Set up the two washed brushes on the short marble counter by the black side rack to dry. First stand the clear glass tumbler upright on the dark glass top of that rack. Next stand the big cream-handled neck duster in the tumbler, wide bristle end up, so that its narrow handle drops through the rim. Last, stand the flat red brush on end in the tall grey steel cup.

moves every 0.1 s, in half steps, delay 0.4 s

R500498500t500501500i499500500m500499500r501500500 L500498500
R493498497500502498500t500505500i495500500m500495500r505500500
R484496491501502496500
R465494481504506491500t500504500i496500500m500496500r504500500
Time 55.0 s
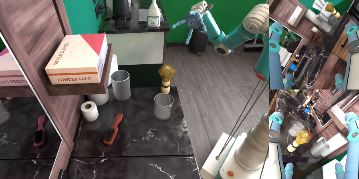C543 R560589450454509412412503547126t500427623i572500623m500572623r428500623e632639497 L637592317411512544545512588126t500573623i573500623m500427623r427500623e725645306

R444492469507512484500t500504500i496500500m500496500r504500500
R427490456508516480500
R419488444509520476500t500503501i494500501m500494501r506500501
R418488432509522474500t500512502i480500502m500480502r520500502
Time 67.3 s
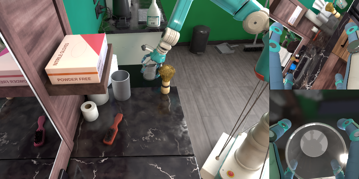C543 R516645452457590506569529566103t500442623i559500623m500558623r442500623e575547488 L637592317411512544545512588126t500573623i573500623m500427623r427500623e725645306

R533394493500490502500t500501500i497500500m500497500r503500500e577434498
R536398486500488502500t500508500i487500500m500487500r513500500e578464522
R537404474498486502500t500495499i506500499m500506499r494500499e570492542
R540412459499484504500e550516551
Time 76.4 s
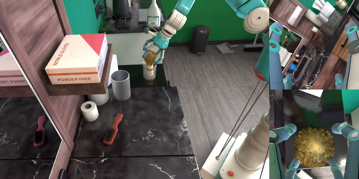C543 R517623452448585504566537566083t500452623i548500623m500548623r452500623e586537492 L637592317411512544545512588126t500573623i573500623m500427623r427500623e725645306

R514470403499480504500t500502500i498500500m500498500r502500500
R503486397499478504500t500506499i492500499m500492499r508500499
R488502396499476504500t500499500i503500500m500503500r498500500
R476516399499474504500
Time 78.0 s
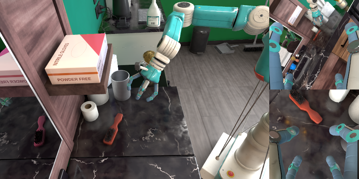C543 R498626382447578466508544589073t500457623i544500623m500543623r457500623e555579468 L637592317411512544545512588126t500573623i573500623m500427623r427500623e724645306

R456520477497486503500
R473514489497492503500
R489506498498496502500
hold
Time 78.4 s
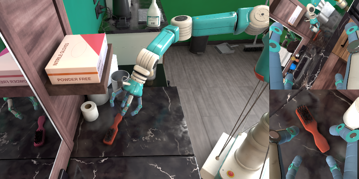C543 R482633369453576455490546588073t500457623i544500623m500543623r457500623e551588452 L637593317411512544545512588126t500573623i573500623m500427623r427500623e724645306

R500496502
hold
Ri499500500
R498500500
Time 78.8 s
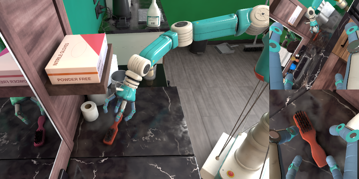C543 R477636366454574451484547587073t500457623i544500623m500543623r457500623e551592445 L637593317411512544545512588126t500573623i573500623m500427623r427500623e724645306

R496504499
R494504499
R494504499
R492504502
R494506501
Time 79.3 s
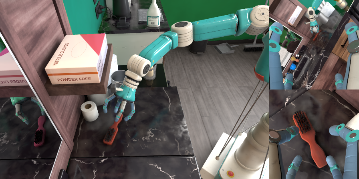C543 R476636366454574451484547587073t500457623i543500623m500543623r457500623e551592444 L637592317411512544545512588126t500573623i573500623m500427623r427500623e724645306

R494506501
R494506499m500499500r501500500
R496506501t500504500i494500500m500494500r506500499
R500508502t500502500i498500500m500498500r502500500
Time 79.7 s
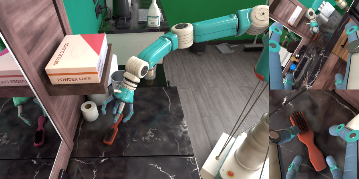C543 R474638366454574451484547587073t500457623i543500623m500543623r457500623e551593442 L637592317411512544545512588126t500573623i573500623m500427623r427500623e724645306

R500510502t500505499i493500499m500493499r506500499
R500508502t500499500i501500500m500501500r499500500
R502508500t500499500
R502508500
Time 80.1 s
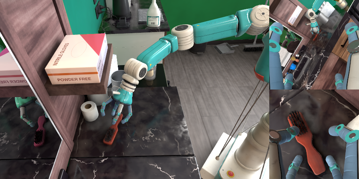C543 R473640366454574451484547587069t500459623i541500623m500541623r459500623e551594440 L637593317411512544545512588126t500573623i573500623m500427623r427500623e724645306

R500508502
R500496502
hold
Rr497500500
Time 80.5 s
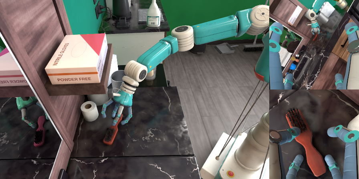C543 R473642366454574451484547587067t500459623i540500623m500540623r461500623e551595440 L637592317411512544545512588126t500573623i573500623m500427623r427500623e724645306

hold
hold
hold
R505500503t500505500i495500500m500495500r504500500
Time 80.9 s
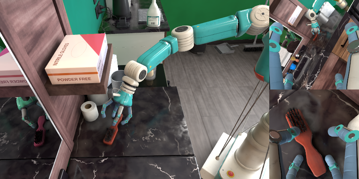C543 R473642366454574451484547587068t500459623i541500623m500541623r460500623e551595440 L637593317411512544545512588126t500573623i573500623m500427623r427500623e724645306

R507502505t500509500i491500500m500491500r509500500
R506504507t500502500i497500500m500497500r503500500
R504504507t500506499i491500498m500491498r509500499
Rt500510498i485500496m500485496r515500497
R503500503t500513497i482500495m500483495r517500496
Rt500511497i485500496m500484495r516500495
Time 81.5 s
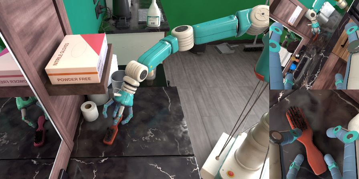C543 R474643366454574451484547587058t500465623i536500623m500536623r464500623e551595441 L637592317411512544545512588126t500573623i573500623m500427623r427500623e724645306

Rt500504499i495500499m500489497r511500497
Rt500502500i497500500m500487497r513500496
Ri499500500m500487496r514500496
Rt500501500
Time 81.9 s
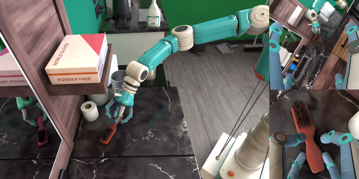C543 R474644367454574451484547587041t500475621i522500619m500529622r470500622e551596442 L637593317411512544545512588126t500573623i573500623m500427623r427500623e724645306

hold
hold
hold
hold
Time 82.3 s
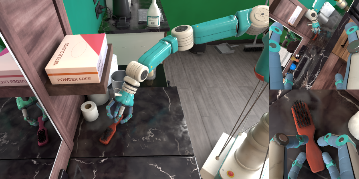C543 R474644367454574451484547587038t500478620i517500619m500529622r471500622e551596442 L637592317411512544545512588126t500573623i573500623m500427623r427500623e724645306

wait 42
R507496503
R515496503
R528496504
R542496503
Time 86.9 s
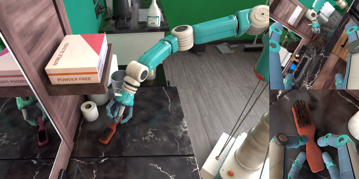C543 R474644367454574451484547587038t500478620i517500619m500529622r471500622e551596442 L637592317411512544545512588126t500573623i573500623m500427623r427500623e724645306

R548496504
R550496504
R552496505
R552496505
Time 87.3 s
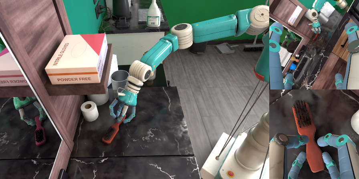C543 R479644368454574451484547587038t500478620i517500619m500529622r471500622e551595446 L637593317411512544545512588126t500573623i573500623m500427623r427500623e724645306

R550496506
R550496504
R550496504
R552498503
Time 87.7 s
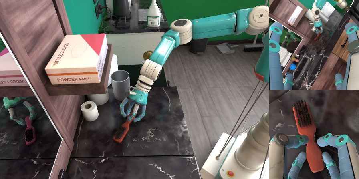C543 R490643368454574451484547587038t500478620i517500618m500529622r471500622e552594454 L637593317411512544545512588126t500573623i573500623m500427623r427500623e724645306

R544496505
R533498503
R519496502t500499500i501500501m500488497r512500496
Rt500496501i506500502m500493499r507500498
